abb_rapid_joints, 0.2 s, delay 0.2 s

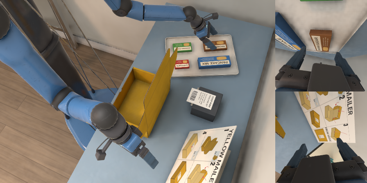R joints 12 14 118 0 -100 -87, 572 -319 298, 51 -10 -85, 82 -23 52, 94. L joints 24 15 67 10 -43 165, 621 431 58, 62 15 -77, -24 97 0, 91. Torso joints 845. Base. Camera 711 -477 1123, -27 40 -88, 90 42 -10
T_ROB_R: MoveAbsJ [12.0,14.0,117.5,0.2,-100.0,-87.0], vmax, fine, tool0;
T_ROB_R: g_MoveTo 94.0;
T_ROB_L: MoveAbsJ [24.2,15.3,67.0,9.6,-43.2,165.0], vmax, fine, tool0;
T_ROB_L: g_MoveTo 91.0;
Set_torso [845.0];
Set_base [0.0,0.0,0.0];

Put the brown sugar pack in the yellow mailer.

T_ROB_L: MoveAbsJ [23.8,21.3,51.6,11.3,-33.9,162.9], vmax, fine, tool0;
